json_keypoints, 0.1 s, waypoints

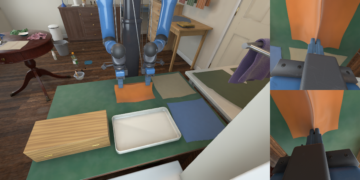R 411 -196 62, 9 -1 -100, 99 -7 9, 2. L 422 -20 61, 9 -1 -100, -99 7 -9, 3. Base. Camera 1011 -275 569, -71 21 -67, 25 97 3
{"right": {"points": [400.6, -195.3, 181.3, 400.1, -195.2, 60.8, 422.3, -196.7, 62.8]}, "left": {"points": [412.0, -19.4, 180.4, 411.0, -19.6, 59.9, 433.6, -21.1, 61.8]}, "base": [0.0, 0.0, 0.000]}

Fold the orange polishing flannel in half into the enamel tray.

{"right": {"points": [397.9, -196.2, 197.3, 403.2, -196.2, 77.0, 423.0, -197.4, 79.6]}, "left": {"points": [408.6, -18.6, 195.7, 411.1, -19.0, 75.0, 437.3, -20.5, 78.4]}, "base": [0.0, 0.2, 0.000]}
